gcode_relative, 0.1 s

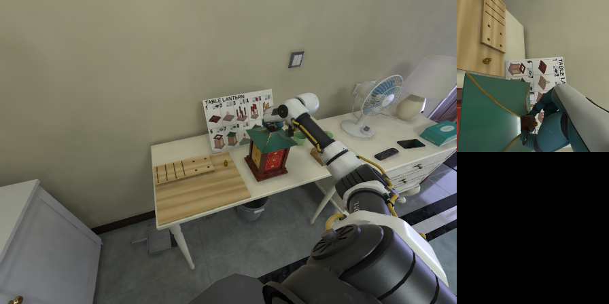R 511 -599 258, 25 -42 -88, 86 51 0, 16, tips 16 25 124, 15 65 125, 7 45 63, -10 43 56, -22 41 52. Base. Head -34 43. Camera 59 -53 752, 60 -41 -69, -57 -82 0

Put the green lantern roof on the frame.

G91 G1 X0.0 Y0.0 Z0.0 A0.0 B0.0 C0.0 S26.7
M100 (middle) 0.0 -2.0 4.0
M100 (ring) 0.0 1.1 1.9
M100 (little) 0.2 -1.6 2.2
